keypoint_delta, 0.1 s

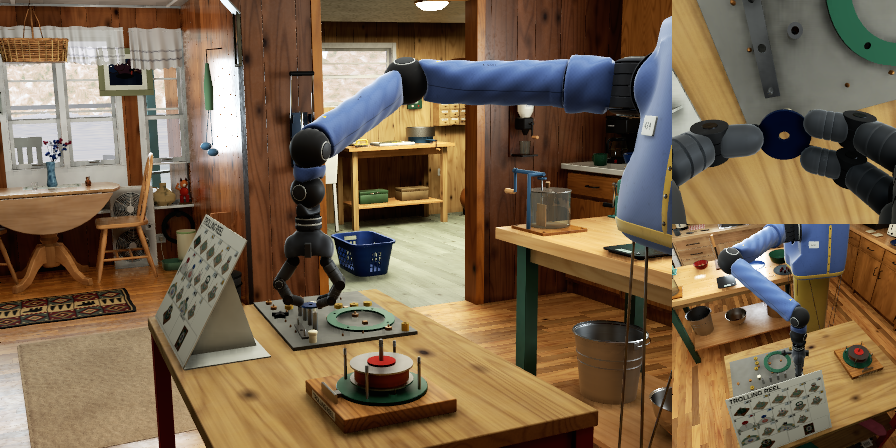R -71 465 1656, -1 100 0, 100 1 -3, 28, tips 0 -27 158, 15 23 160, -15 24 160. Base. Camera 1396, 0 17 99, 100 3 0

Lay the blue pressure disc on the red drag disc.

R523492443515500499485499500t500502499i500498499m500498499 B500500500
